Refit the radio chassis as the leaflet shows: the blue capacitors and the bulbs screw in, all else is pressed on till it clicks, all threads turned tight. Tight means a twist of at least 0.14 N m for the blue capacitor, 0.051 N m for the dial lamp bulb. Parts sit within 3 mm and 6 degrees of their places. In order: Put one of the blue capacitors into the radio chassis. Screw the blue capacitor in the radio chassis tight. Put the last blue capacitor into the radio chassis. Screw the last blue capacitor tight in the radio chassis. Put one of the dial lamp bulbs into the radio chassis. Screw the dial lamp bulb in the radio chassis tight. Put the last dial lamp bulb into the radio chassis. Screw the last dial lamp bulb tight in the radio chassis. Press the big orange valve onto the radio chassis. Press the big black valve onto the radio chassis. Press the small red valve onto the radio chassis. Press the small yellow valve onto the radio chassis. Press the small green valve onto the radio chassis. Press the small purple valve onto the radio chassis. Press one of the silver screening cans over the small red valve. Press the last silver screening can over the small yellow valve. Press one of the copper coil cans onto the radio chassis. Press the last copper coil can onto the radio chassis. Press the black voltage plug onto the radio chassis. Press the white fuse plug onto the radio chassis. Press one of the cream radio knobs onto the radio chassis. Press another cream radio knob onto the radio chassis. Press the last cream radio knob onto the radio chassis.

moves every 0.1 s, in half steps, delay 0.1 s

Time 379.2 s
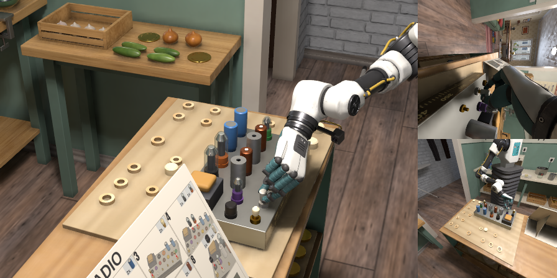C532 R531691514434574487516497401003t515534624i516559626m507545563r490543556l478542551e619649591

Rt504516495i503485495
Rt504517494i503483494
Rt505525490i505475489
R501502498t505530486i506470485
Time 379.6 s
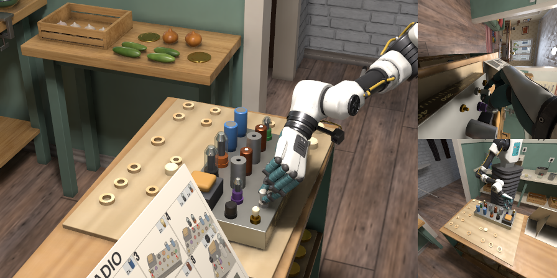C532 R530691514434574487516497401003t516534624i516559626m507546563r490543556l478542551e619649591

R501502498t505530486i506469485
R501504498t505530486
R501506498
R501508498
